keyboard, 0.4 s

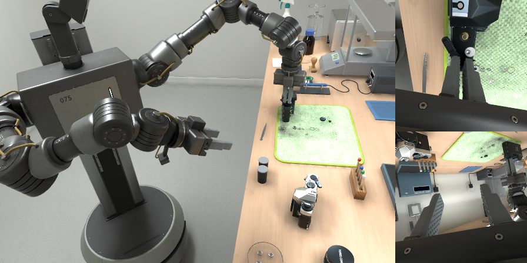R 15 456 585, 76 51 40, -48 1 88, 52. L 304 599 997, 0 100 0, 92 0 -39, 6. Camera 704, -6 59 81, 100 10 0

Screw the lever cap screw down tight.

L> f1 s1 q45 z2
